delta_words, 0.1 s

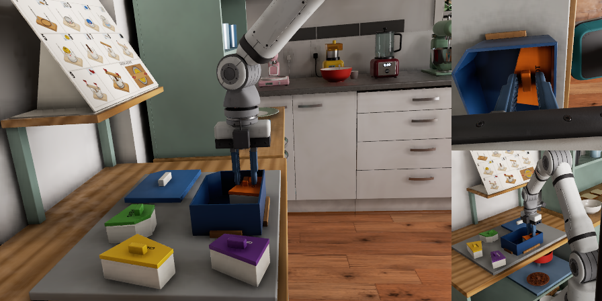R 19 289 796, -1 100 1, 99 1 -14, 23. Camera 366, -2 27 96, 100 8 0

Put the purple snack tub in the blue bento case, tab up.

R up 18 near 3 ccw 1
